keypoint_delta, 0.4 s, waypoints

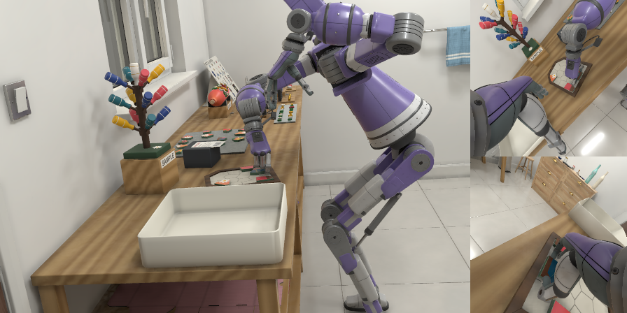R 43 542 1705, -1 100 9, 16 9 -98, 26, tips 17 19 107, 16 75 108, 6 45 63, -10 43 56. L 137 275 1545, 25 94 -22, 91 -30 -29, 96, tips 15 12 123, 21 -106 124, 4 -106 125, -12 -107 122. Base. Camera 560, -3 27 96, 99 11 0

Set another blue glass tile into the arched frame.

R500504502502502485497499515t500509497i502490497m500500500r500500500 L500500500 B500500500
